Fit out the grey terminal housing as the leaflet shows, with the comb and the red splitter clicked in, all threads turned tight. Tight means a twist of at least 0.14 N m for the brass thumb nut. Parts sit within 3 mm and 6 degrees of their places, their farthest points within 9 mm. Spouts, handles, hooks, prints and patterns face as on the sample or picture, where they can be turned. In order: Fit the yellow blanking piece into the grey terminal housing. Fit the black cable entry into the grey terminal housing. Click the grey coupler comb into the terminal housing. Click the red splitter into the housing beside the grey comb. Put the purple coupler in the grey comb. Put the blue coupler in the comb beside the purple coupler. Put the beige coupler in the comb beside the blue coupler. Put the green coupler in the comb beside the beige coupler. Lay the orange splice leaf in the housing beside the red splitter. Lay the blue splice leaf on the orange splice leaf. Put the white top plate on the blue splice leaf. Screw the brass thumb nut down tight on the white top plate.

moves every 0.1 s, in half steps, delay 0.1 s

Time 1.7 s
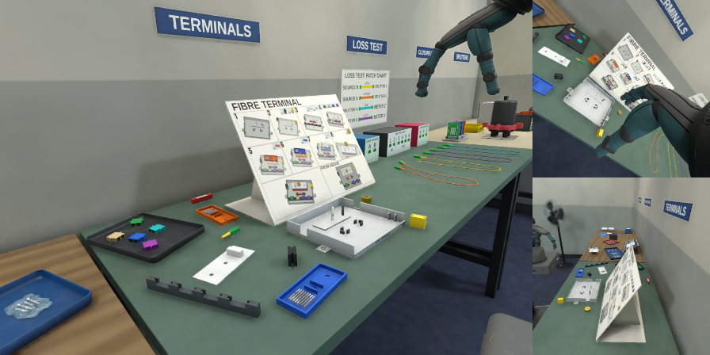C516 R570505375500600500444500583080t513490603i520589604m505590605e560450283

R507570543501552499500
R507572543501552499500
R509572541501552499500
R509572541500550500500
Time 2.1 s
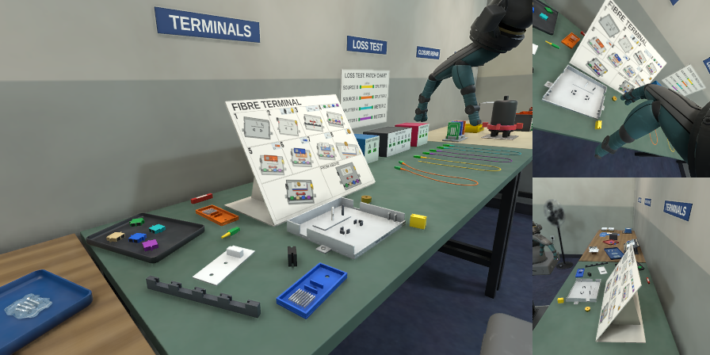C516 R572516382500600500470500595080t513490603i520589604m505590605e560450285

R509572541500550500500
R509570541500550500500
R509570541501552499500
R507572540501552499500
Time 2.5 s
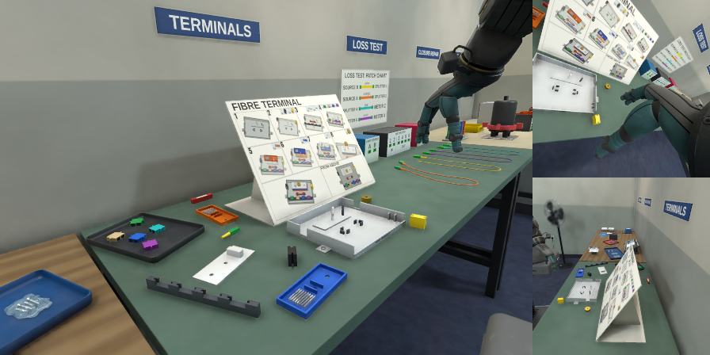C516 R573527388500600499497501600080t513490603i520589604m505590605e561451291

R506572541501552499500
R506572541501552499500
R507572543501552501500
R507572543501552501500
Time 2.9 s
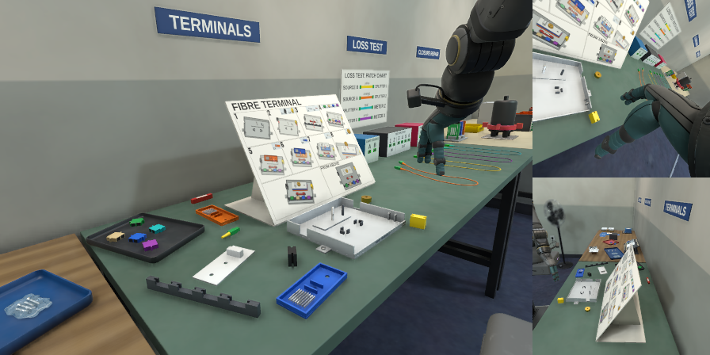C516 R575538394500600499524501597080t513490603i520589604m505590605e560453300

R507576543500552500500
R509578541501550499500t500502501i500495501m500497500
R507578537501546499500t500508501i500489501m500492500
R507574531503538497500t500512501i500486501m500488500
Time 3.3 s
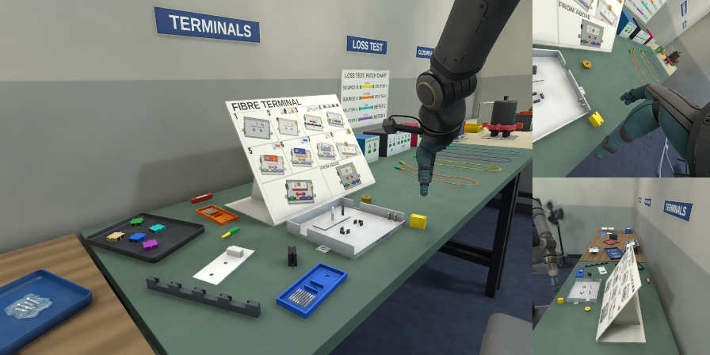C516 R576550401499600499549501587080t513490603i520586605m505588605e553458312

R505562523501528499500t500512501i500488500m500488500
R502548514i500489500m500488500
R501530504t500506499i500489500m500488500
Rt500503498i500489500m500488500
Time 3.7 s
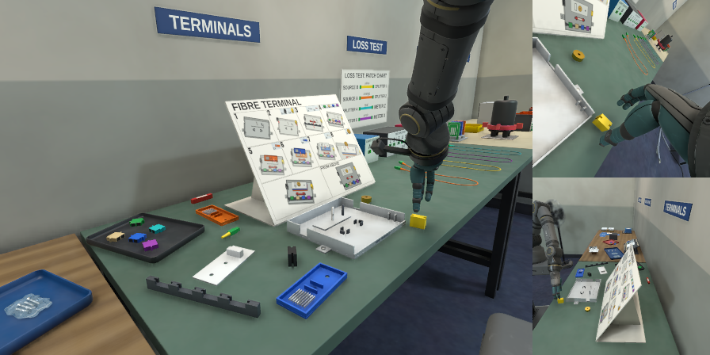C516 R577560404500600500562500579056t513504606i520571606m505574605e546465321

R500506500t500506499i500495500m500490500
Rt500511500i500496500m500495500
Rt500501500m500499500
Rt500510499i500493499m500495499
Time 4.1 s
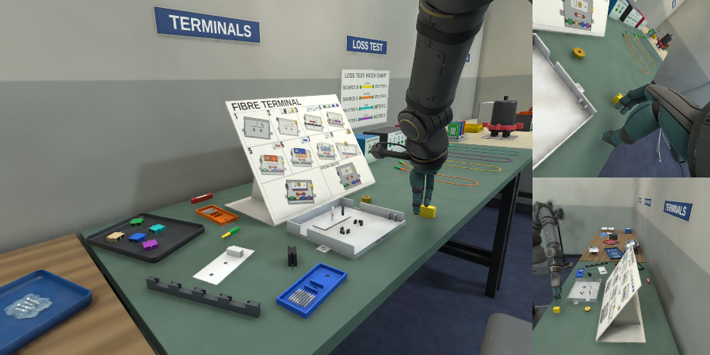C516 R577561404500600500562500578039t513511605i520563606m505563605e545466323

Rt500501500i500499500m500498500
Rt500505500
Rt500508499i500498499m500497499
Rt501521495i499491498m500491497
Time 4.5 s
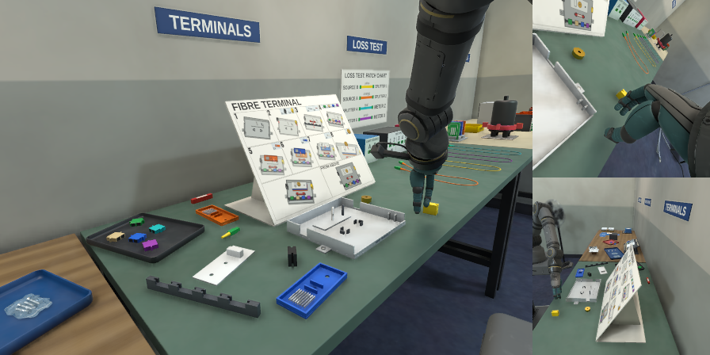C516 R577561404500600500562500578033t513515605i520560605m505561605e545466323

R500500503t500501500i500501500m500501500
R512500516500504500500
R529500534500506500500
R548500554500512500500
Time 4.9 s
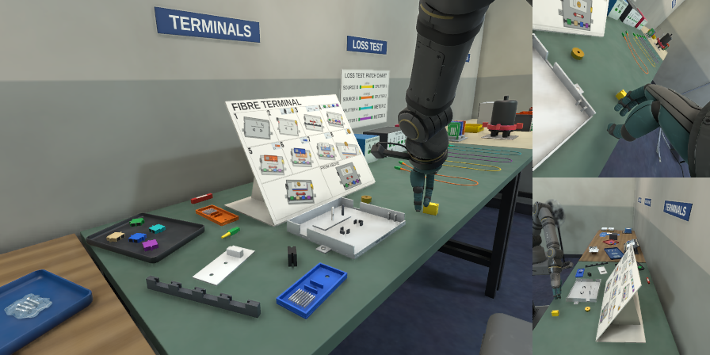C516 R578561405500600500563500578027t513520604i520560605m505560605e545466323

R563500570500514500500
R565500576500516500500
R563500573501514499500
R550500557501512499500
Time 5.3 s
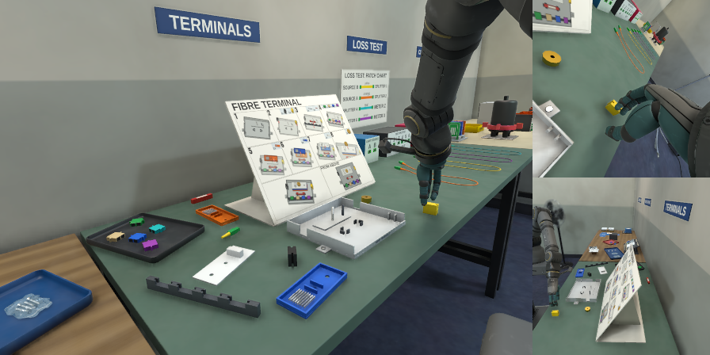C516 R587561415500600499568501573031t513517604i520561605m505561605e550471330

R535500541
R519500523
hold
hold
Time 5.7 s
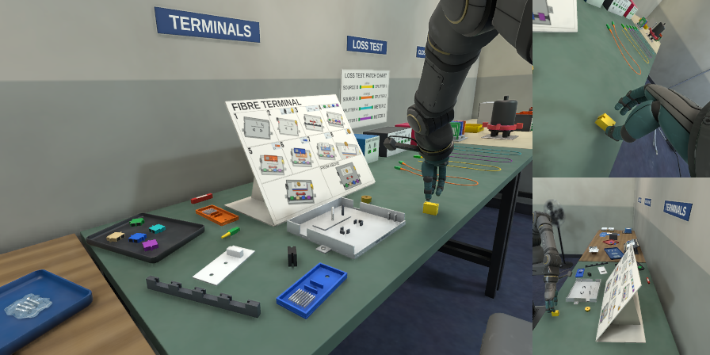C516 R592561422500600500571500570031t513517604i520561605m505561605e554477335

hold
hold
R503512500501496501500t500503500i500499500m500499500
R504524502501492501500t501510498i500495499m500496499
R506532500t500504500i500498500m500499500
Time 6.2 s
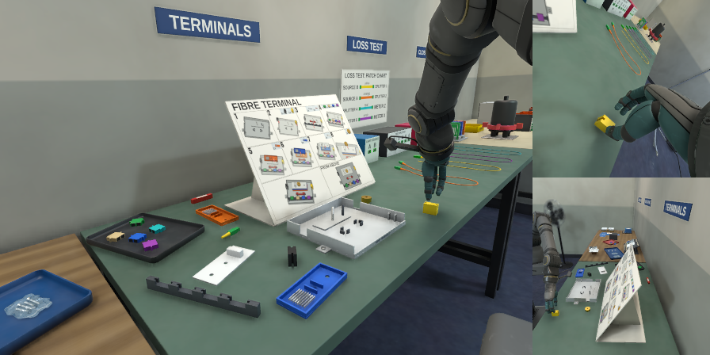C516 R593562422500600500571500571030t513518604i520561605m505561605e554478336

R503532500t501510498i500495499m500495499
R501530501t499501501i500497501m500497501
R500524500500498500500t499502501m500496501
R500518500t499495501i500497501m500496501
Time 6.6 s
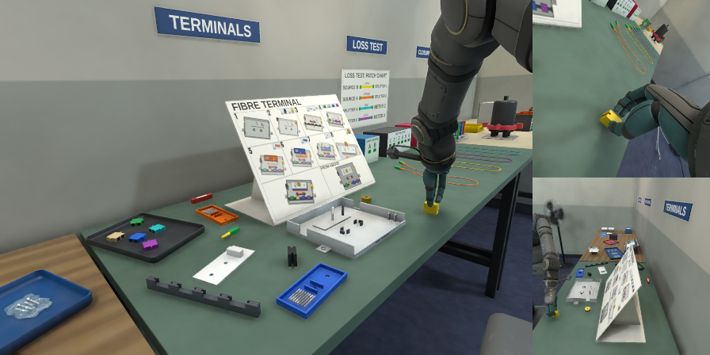C516 R593567422500600500569500573017t513526604i520556605m505557605e555479337

Ri500494500m500495500
Ri500493500m500494500
Ri500493500m500494500
Ri500493500m500495500
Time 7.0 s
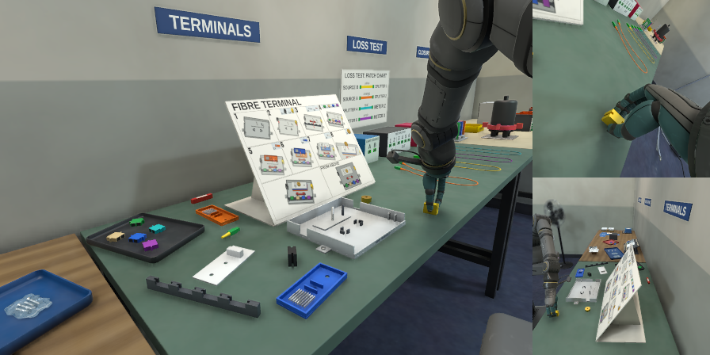C516 R593569422500600500568500573016t512522604i520550606m505551606e555481338

Ri500493499m500494499
Ri500494499m500494499
Ri500499499m500494500
R499496501t501511498i499496498m500498498
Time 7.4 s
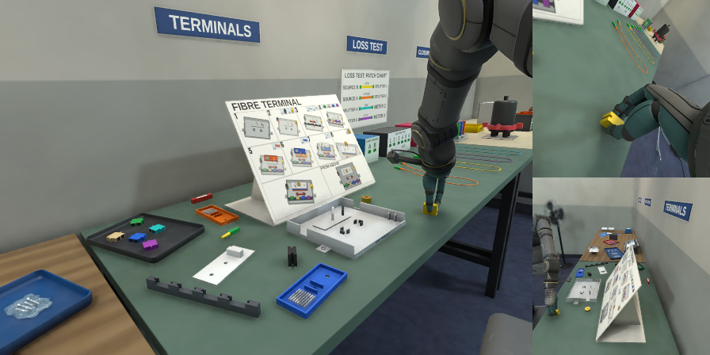C516 R593569422500600500568500573013t512519605i520544606m505545605e555481338

R499478501t502522494i497492496m499495496
R496456501t503530489i496487494m499491493
R484432504500502500500m499489493
R466420507500504500500i497485494m499488494
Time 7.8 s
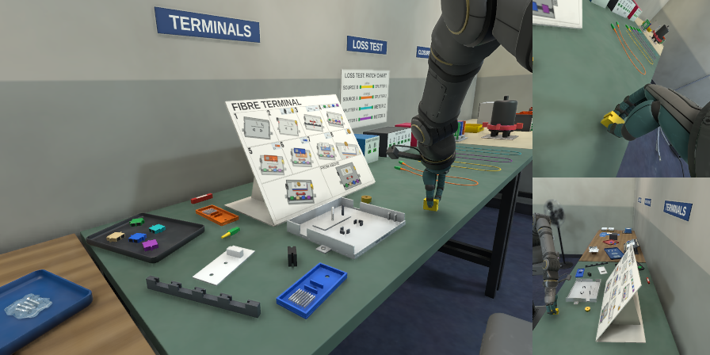C516 R593565422500600500568500573009t512523604i517545605m505545605e556479337

R432430515500508500500i500483493
R400450519500512500500t503526490e455494490
R375474524499514501500i495486494
R366486527500514500500
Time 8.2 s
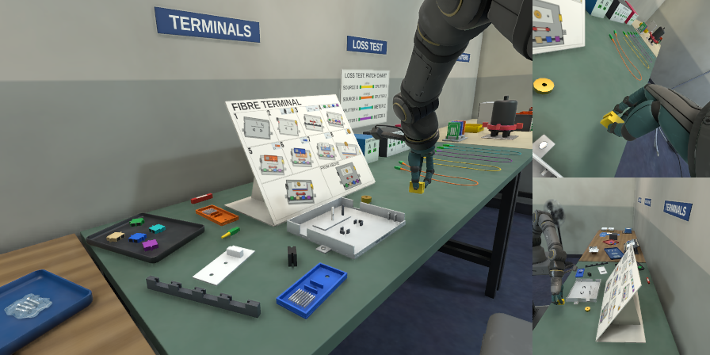C516 R583555425500600501571500570009t512523604i520544606m501545605e552476334

R365498528500514500500
R366506527500514500500t501526490i502482492
R383520524500512500500
R405530518500510500500
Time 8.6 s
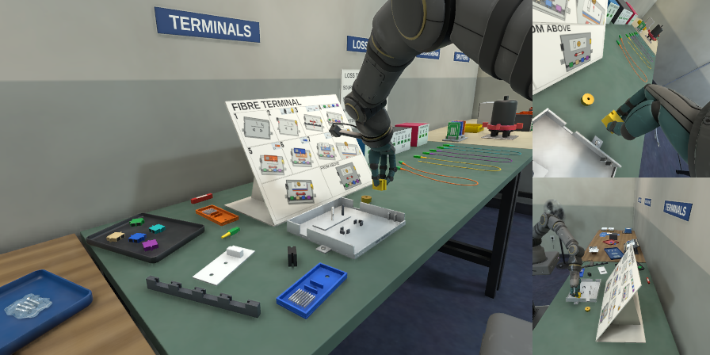C516 R562555429499600500576500564008t514524604i516546606m501543604e543480335

R440536512t498526490
R467534506
R487524504
hold
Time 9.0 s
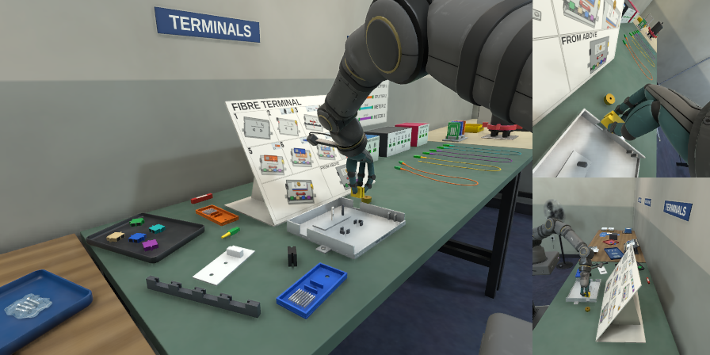C516 R552560431500600500579500562009t512523604i518545606m501544605e537487338

R500504500i498484493
hold
hold
hold
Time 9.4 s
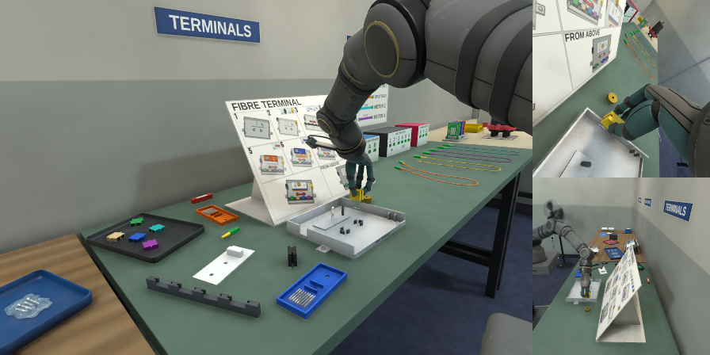C516 R552561431499600500579500562009t511523604i519544606m501545605e537488338

hold
Rt500527489m503488493
hold
hold
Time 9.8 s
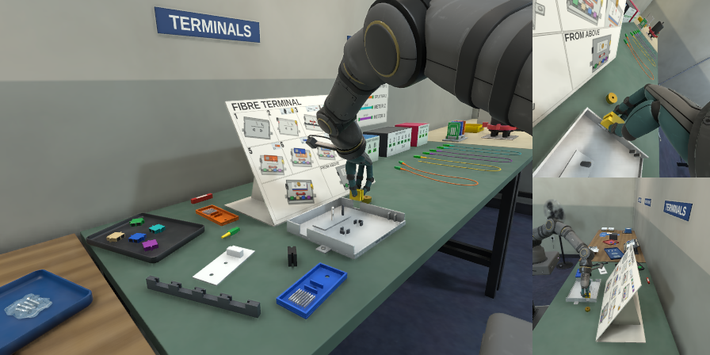C516 R552561431499600500579500562009t509523604i519543606m505546605e537488338

Ri497488494m498489494
Rt507526491i498490495m496488494
Rt511525491i498492496m496486493
hold
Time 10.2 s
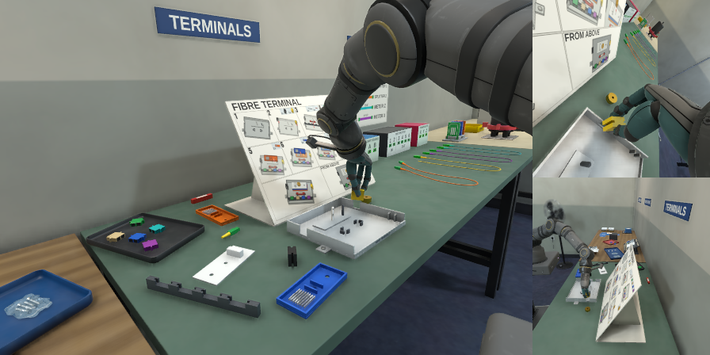C516 R552561431499600500579500562006t502525603i521539604m507548606e537488338

Rt512523492i496494497m498486493
Rt511520494i497493497m498488494
Rt510518495
Rt509517496i498492497
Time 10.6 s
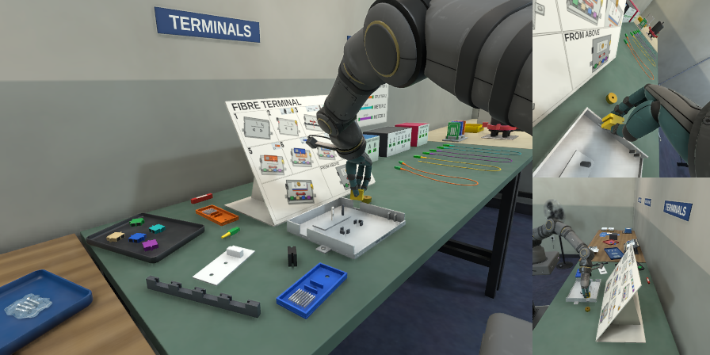C516 R552561431499600500579500562009t508524604i520543605m508548606e537488338

Rt507516495
Rt506516495m497491495
Rt504516495m498492496
Rt503516496i496491496m498493496
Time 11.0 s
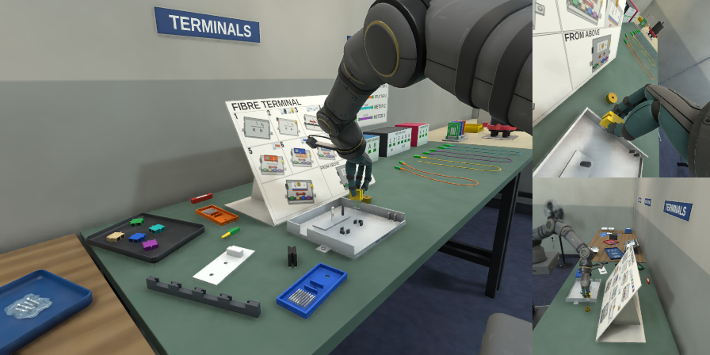C516 R552561431499600500579500562010t512522604i522544606m506546605e537488338

Rt503516496
Rm499494497
Rt503516496
hold
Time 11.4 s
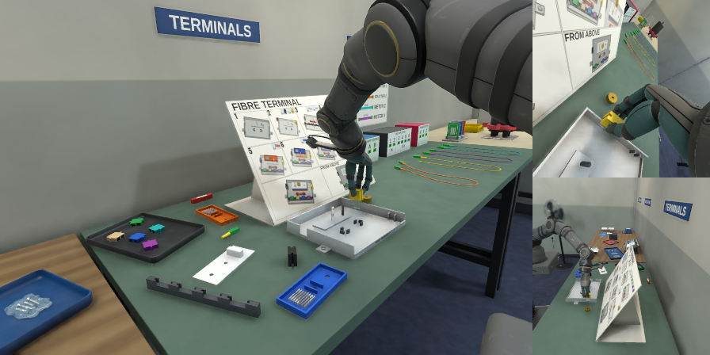C516 R552561431499600500579500562010t513522605i520544606m505545605e537488338

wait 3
R501500499506500503500
R503502497515498505500
R504504496520496503500
R504506496
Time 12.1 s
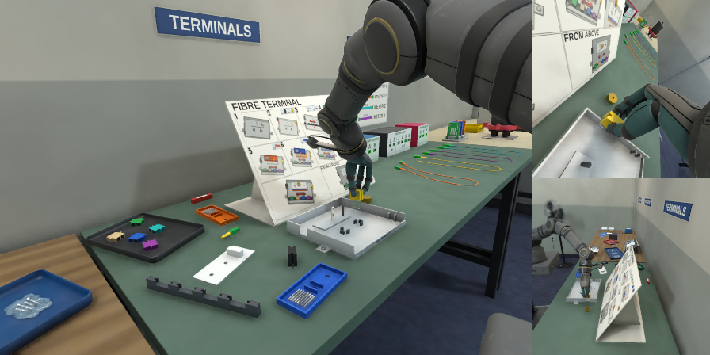C516 R552561431498600503579499562010t513522605i520544606m505545605e537487338

R500508497
R501510499
R500514500t502515496m500495498
R500516500
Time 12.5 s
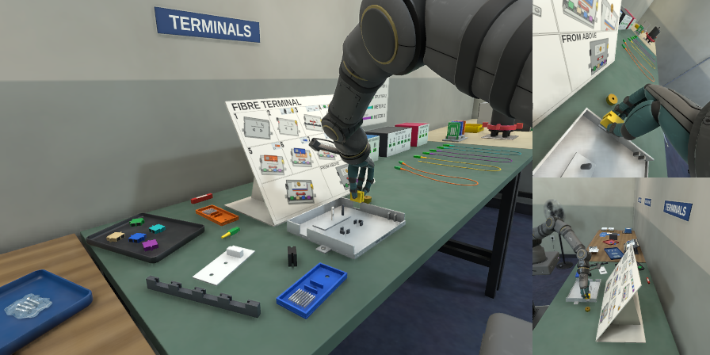C516 R553562431498600509578496563010t513522605i520544606m505545605e535485336

R500518500
R500518500
R500522500
R500526500
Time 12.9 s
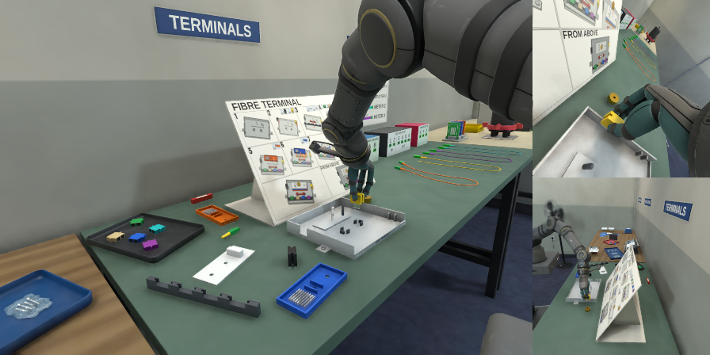C516 R553564431498599510577496563010t512522605i520544606m505545605e535486336

R500528500
R500530500
R500530500
R500530500
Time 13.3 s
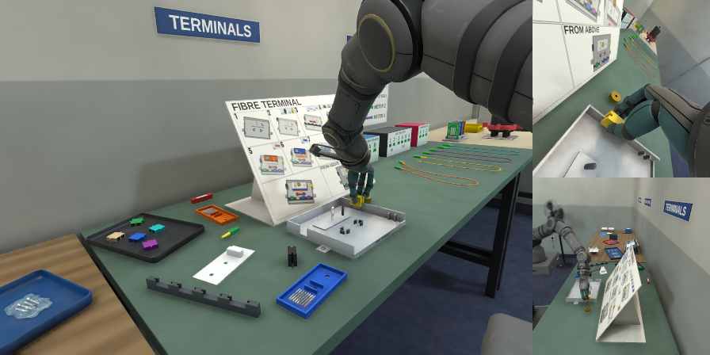C516 R553566431497599510577496563010t512522605i520544606m505545605e535487337

R500526500
Rt502515496i498492497m500496498
hold
hold
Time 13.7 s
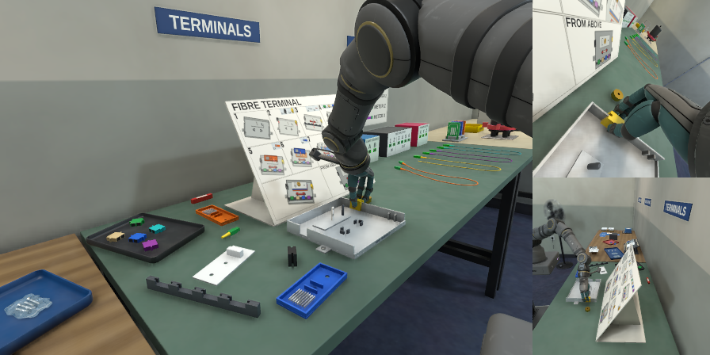C516 R553568431497599510578496563010t512522605i520544606m505545605e534488337

hold
R500516500t503522493i497488495m499492497
Rt503527489i497486493m499490495
Rt503528489
Ri498485493
hold
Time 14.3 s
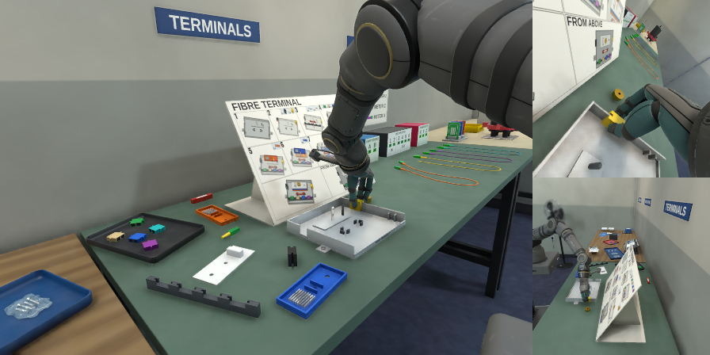C516 R553568431497599510577496563009t512523604i515544605m506545604e534489337

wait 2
R500506500t502521493i500488495m498492497
R500500500t501507499i500496499m499497499
R500500500t500499500i499500500m500501500
R500500500500500500500t500499500i498501500
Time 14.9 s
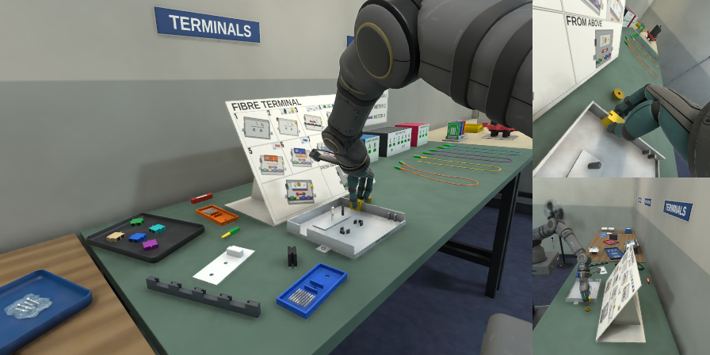C516 R553568431497599510578496563010t512522604i520544606m506545605e534488337

Rt500499499i498502499m501502499
Rt500498500i499502500m500502500
Rt500495500i499507500m500508500
Rt500494500i500512500m500510500
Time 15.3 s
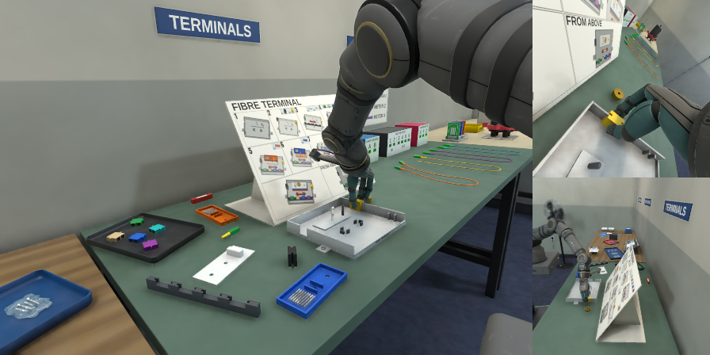C516 R553568431497599510578496563014t512520604i517547606m507548604e534488337

Rt500498500i502511499m500509500
Rt501502500i501507499
R500496500t501505500i501503500m499502501
R500476500i501501500
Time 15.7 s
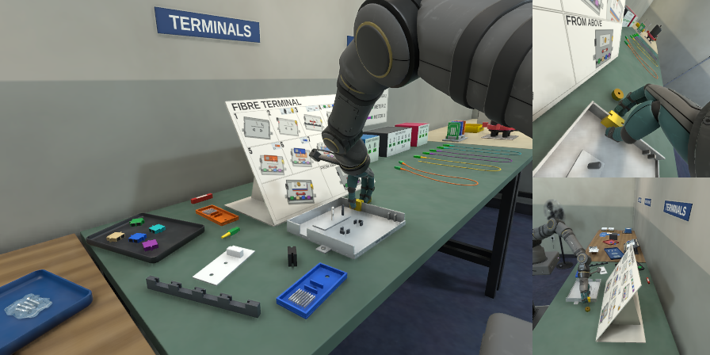C516 R553568431497599510578496563028t512516604i518557605m507557605e534488337

R497452497t500501500i502502500m499502500
R485430481500506500500
R467420459497514500500i501501500
R443434430497524500500
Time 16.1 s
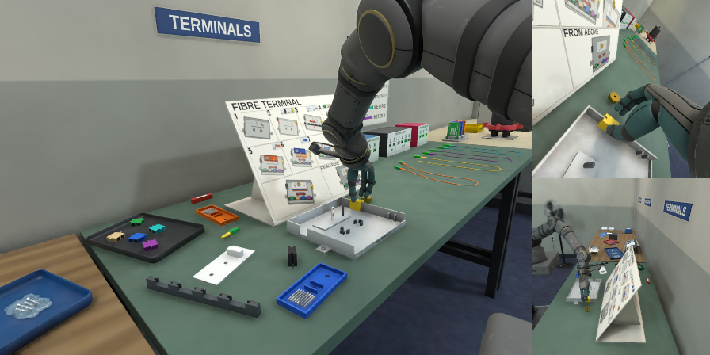C516 R552563430497599510578496563027t513519604i520559605m506559605e534485335

R424456407494534500500
R412480391493540498500
R406492382493542498500
R404496379493542498500
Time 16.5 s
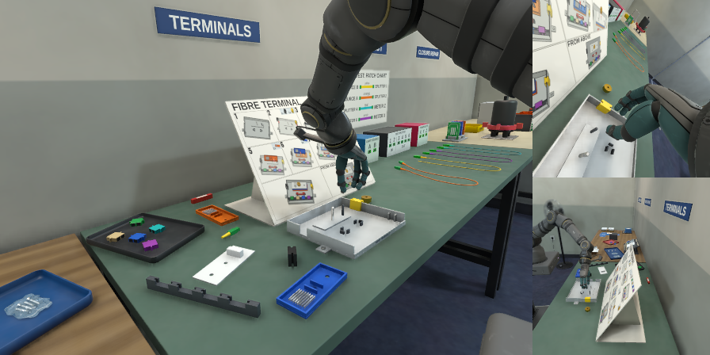C516 R542554418499600508586497550028t513519604i520559605m506560605e528478327

R404498379493542498500
R404500379493544501500e466488452
R404502379493544501500
R404504379493544501500
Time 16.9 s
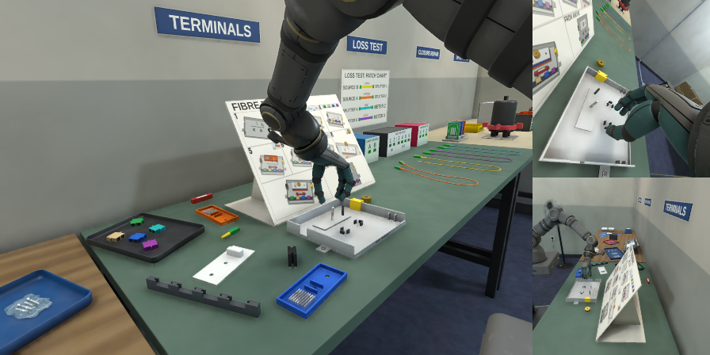C516 R527554400500600505595498530028t513519604i520559605m506560605e521475317

R405508381493542501500
R416518395493538501500
R429530413493532501500
R454538442
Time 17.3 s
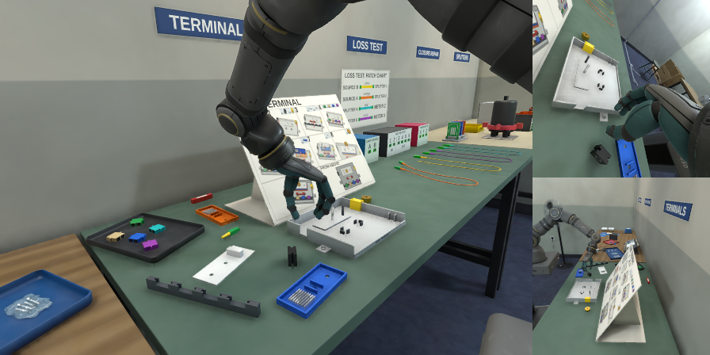C516 R513555382500600502600500508028t513519604i520559605m506560605e516475311

R474538467
hold
R496514496
R500506500
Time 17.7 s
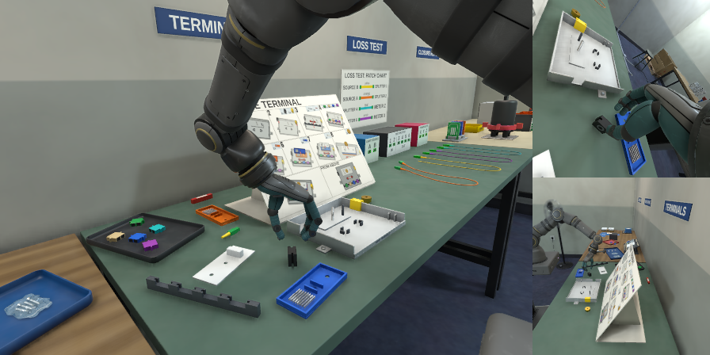C516 R507560374500600500600500499028t513519604i520559605m506560605e513477310

hold
hold
hold
R500512500500504500500
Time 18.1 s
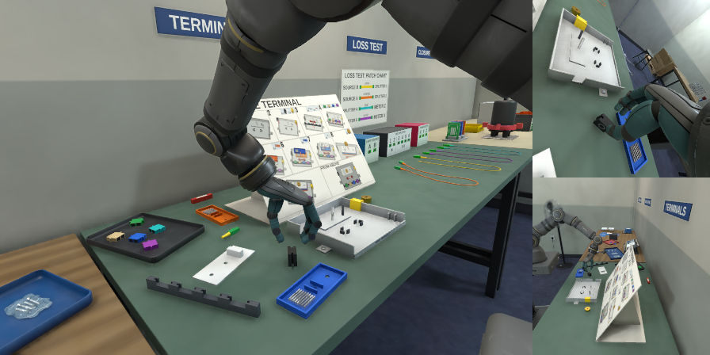C516 R507561374500600500600500499028t513519604i520559605m506560605e513478310

R499526501500506500500
R499534501500508500500
R500534503t500502500i500498500m500498500
R501528501t500505500i500496500m500496500
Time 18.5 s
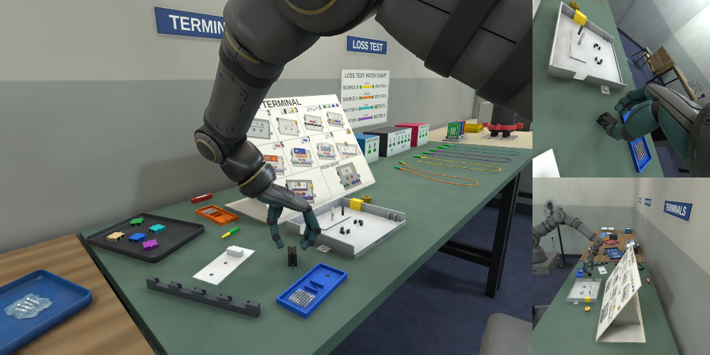C516 R507565374500600500600500496028t513519604i520559605m506560605e512479311

R501522501
R500516500t500504500i500496500m500496500
Rt500503500i500496500m500496500
Rt500503500i500496500m500496500
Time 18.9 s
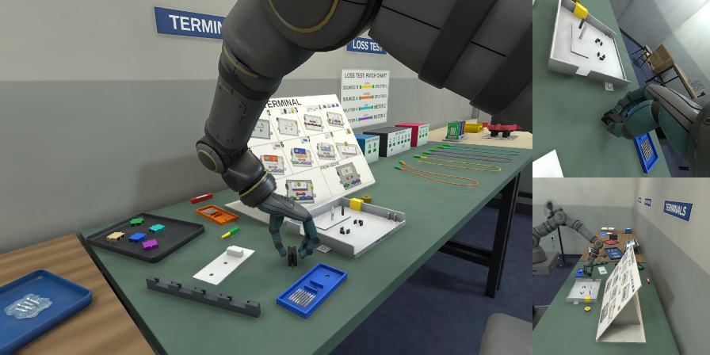C516 R507568374500600500600500495018t513524604i520555605m506555605e511482312

Rt500503500i500496500m500496500
Rt500504500i500496500m500496500
Rt500499500i500496500m500496500
Rt500502500i500499500m500499500
Rt501509498i499497499m500498499
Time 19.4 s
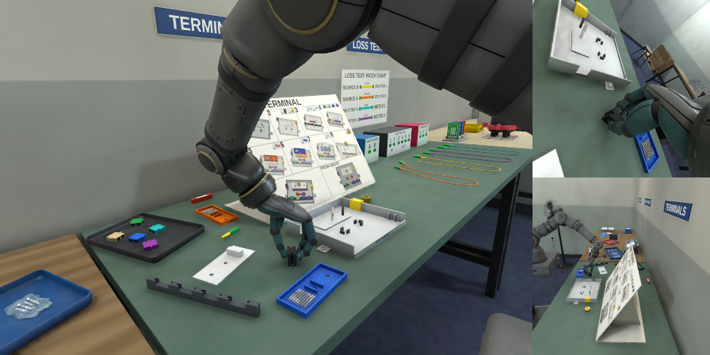C516 R507569374500600500600500495013t513526605i520551605m506551605e511482312

R501496501t501516495i499496498m499496498
R501476501i499495498m499495497
R503452503500498500500t501515495i499492498m499492497
R504430510500490500500i499491497
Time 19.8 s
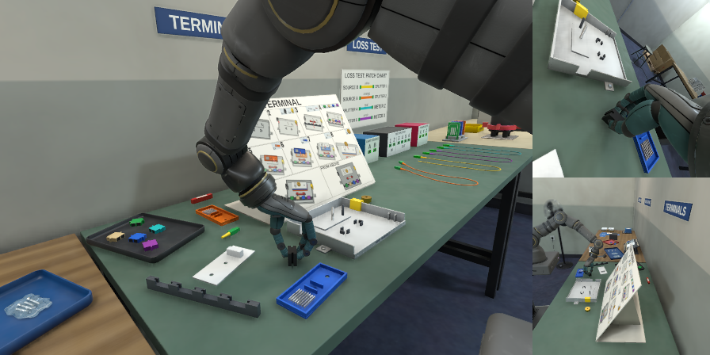C516 R507568374500600500600500495010t513528604i520551605m505551605e511481312

R508422520500480500500
R512434536500468500500
R515454546500458500500
R518476554500452500500
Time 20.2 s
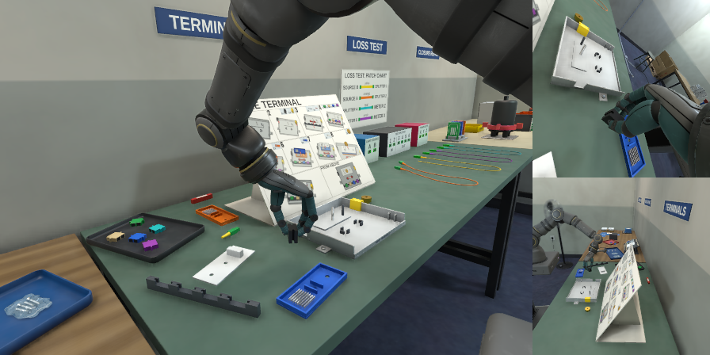C516 R508557377500600500600500504010t513528604i520550605m505551605e514476310

R519488556500448500500
R518494557500448500500
R519500556501446499500
R518504557501446499500
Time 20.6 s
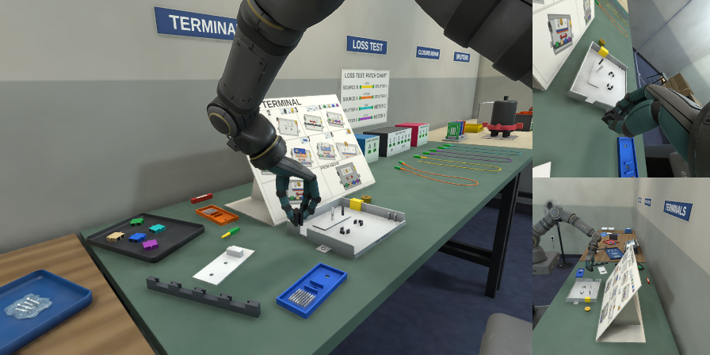C516 R510554385500600500595500530010t513528604i520550605m505551605e517474311

R519508556501448499500
R517518550500452500500
R514526544500460500500
R509532530500472500500
